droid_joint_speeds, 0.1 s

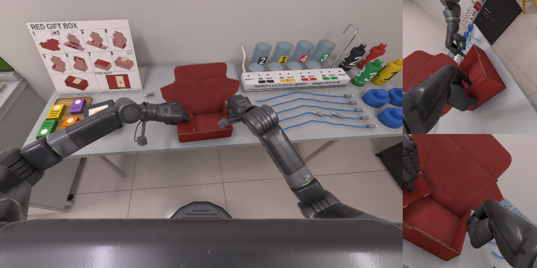R joints 16 21 -28 117 7 -67 26, 479 -111 938, 29 9 -95, 93 20 30, 0, tips 21 44 80, 17 51 125, 6 44 75, -10 40 66, -22 38 60. L joints 43 46 -62 103 80 -35 -49, 454 84 915, 35 -23 -91, -12 95 -28, 22, tips 13 -21 125, 15 -71 126, 7 -43 74, -10 -40 66, -22 -39 59. Torso joints 378. Base. Head 0 58. Camera 58 2 1455, 53 0 -85, 0 -100 0

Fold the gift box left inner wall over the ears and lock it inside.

[0.00, 0.00, 0.00, 0.00, 0.00, 0.00, 0.00, 1.00, 0.000, 0.000, 0.000, 0.000, 0.000, 0.000, 0.000, 0.000, 0.000, 0.000, 0.000, 0.000, 0.000, 0.000, 0.000, 0.33, -0.27, -0.22, 0.07, -0.81, -0.79, 0.77, 0.96, 0.000, 0.000, 0.000, 0.000, 0.000, 0.000, 0.000, 0.000, 0.000, 0.000, 0.000, 0.000, 0.000, 0.000, 0.000, 0.000, 0.000, 0.000, 0.00, 0.00, 0.00]
